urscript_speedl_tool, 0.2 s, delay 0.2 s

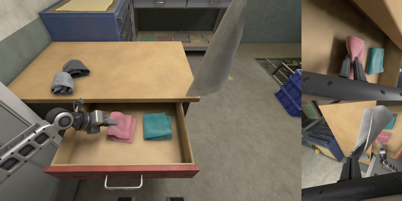R 203 41 345, -51 70 49, 1 58 -82, 3. L -168 506 311, 54 75 38, 81 -59 1, 10. Base. Head 0 49. Camera 1229, 0 75 66, 100 0 0

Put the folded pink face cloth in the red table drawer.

speedl(in_tool([0.000, 0.000, 0.000, 0.00, 0.00, 0.00]), a=5) # right
rq_move(255) # right
speedl(in_tool([-0.004, -0.024, 0.014, 0.05, 0.00, 0.02]), a=5) # left
rq_move(241) # left
set_base([0.000, 0.000, 0.00])
set_head([0.00, 0.00])
